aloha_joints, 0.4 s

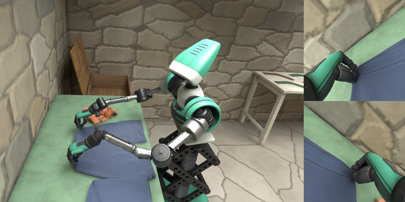R joints 58 26 -49 74 21 -57 40, 700 -154 850, 20 1 -98, 98 0 20, 0, tips 15 40 124, 22 51 126, 3 48 125, -13 47 121, -28 48 109. L joints 64 29 -59 74 26 -54 46, 705 152 854, 22 0 -98, -98 0 -22, 0, tips 16 -38 125, 21 -52 126, 7 -49 126, -12 -47 122, -28 -49 109. Torso joints 238. Base. Camera 562 1128 1750, -22 -86 -47, -98 19 11
[1.116, 0.502, -1.031, 1.284, 0.446, -0.950, 0.798, 0.00, 0.016, -0.038, 0.125, 0.021, -0.052, 0.126, 0.007, -0.049, 0.126, -0.012, -0.047, 0.122, -0.028, -0.049, 0.109, 1.005, 0.448, -0.850, 1.296, 0.373, -0.992, 0.693, 0.00, 0.015, 0.040, 0.124, 0.022, 0.051, 0.126, 0.003, 0.048, 0.125, -0.013, 0.047, 0.121, -0.028, 0.048, 0.109, 0.238, 0.000, 0.000, 0.000]

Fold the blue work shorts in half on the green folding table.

[1.117, 0.496, -1.031, 1.270, 0.451, -0.944, 0.793, 0.00, 0.021, -0.080, 0.102, 0.019, -0.027, 0.114, 0.005, -0.037, 0.119, -0.012, -0.047, 0.122, -0.028, -0.049, 0.109, 1.006, 0.444, -0.851, 1.284, 0.372, -0.985, 0.691, 0.00, 0.021, 0.077, 0.103, 0.018, 0.027, 0.114, 0.005, 0.037, 0.119, -0.013, 0.047, 0.121, -0.028, 0.048, 0.109, 0.238, 0.000, 0.000, 0.000]
